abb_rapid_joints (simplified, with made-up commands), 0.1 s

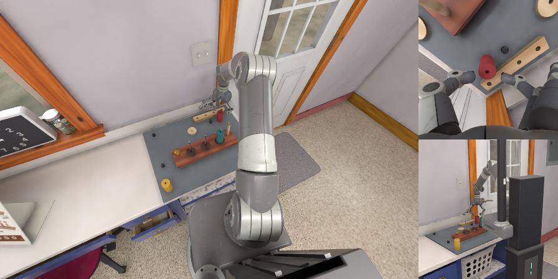R joints 18 56 11 72 -25 60 -78, 726 -123 885, 1 3 -100, 56 83 4, 50, tips 0 -38 160, 30 125 157, 0 36 162, -30 122 160. Torso joints 804. Base. Head -15 56. Camera 10 138 1661, 55 -14 -83, -25 -97 0
MoveAbsJ [17.8,56.3,11.0,72.5,-25.2,60.3,-78.2], v10, fine, tool0;
g_MoveTo 50.4;
Set_thumb [0.0,-37.8,159.6];
Set_index [30.3,124.6,156.8];
Set_middle [0.0,36.0,162.0];
Set_ring [-30.3,121.8,159.6];
Set_torso [803.7];
Set_base [0.0,0.0,0.0];
Set_head [-14.7,55.6];

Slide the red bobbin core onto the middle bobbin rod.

MoveAbsJ [17.8,56.4,11.0,72.5,-25.1,59.6,-78.0], v30, fine, tool0;
g_MoveTo 50.3;
Set_thumb [0.0,-37.7,159.5];
Set_index [30.3,124.1,156.7];
Set_middle [0.0,36.0,162.1];
Set_ring [-30.3,125.1,156.5];
Set_head [-14.6,55.6];
